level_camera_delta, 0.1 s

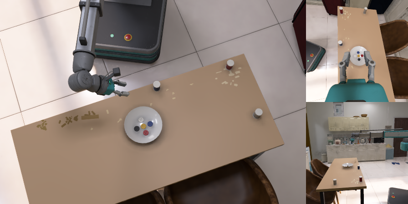R -116 1561 559, 75 65 8, 27 -20 -94, 34. Camera 2656, 0 95 31, 100 1 0

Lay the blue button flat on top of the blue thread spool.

R544499476512511500500
